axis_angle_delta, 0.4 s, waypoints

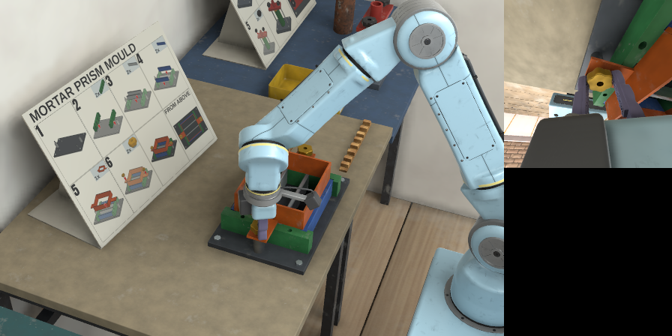R 484 122 875, -1 -1 -100, 50 -86 0, 32. Camera 102 1130 1893, 29 -72 -63, -92 -39 2

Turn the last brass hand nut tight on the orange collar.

position: 1.5 0.2 -0.1; rotation: 0.00 -0.01 -1.00 49.3; gripper: 2.1
